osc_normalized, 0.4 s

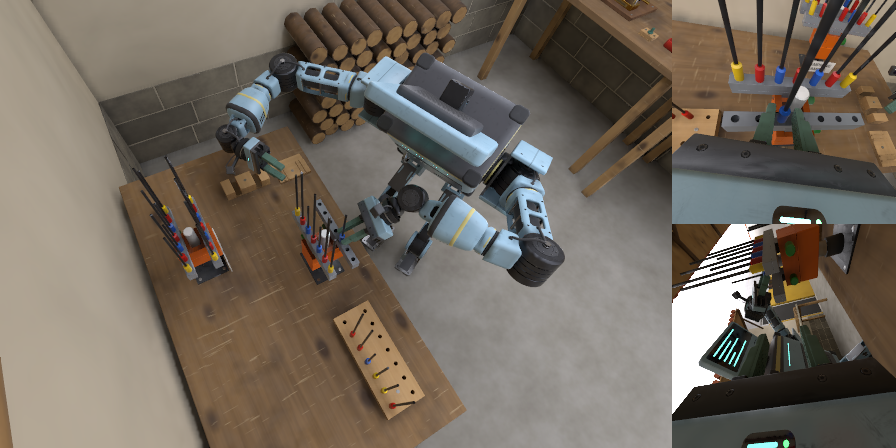R 493 -322 937, -7 100 0, 0 0 -100, 44. L 553 -28 979, 68 -46 -57, -56 -83 0, 23. Base. Camera 948 181 1876, -40 -25 -88, -63 78 7

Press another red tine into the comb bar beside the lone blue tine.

[0.000, 0.000, 0.000, 0.000, 0.000, 0.000, 0.20, -0.066, 0.390, 0.039, 0.010, 0.004, 0.028, 0.52, 0.000, 0.000, 0.000]
